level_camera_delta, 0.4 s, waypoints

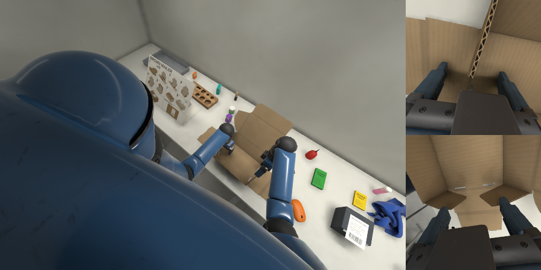R 312 784 258, -10 99 -10, 68 14 72, 92. L 133 875 420, 6 100 6, 71 0 -70, 92. Base. Camera 891, 0 86 50, 100 0 0

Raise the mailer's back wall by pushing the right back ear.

R497529494501500497482 L500515501500498501501
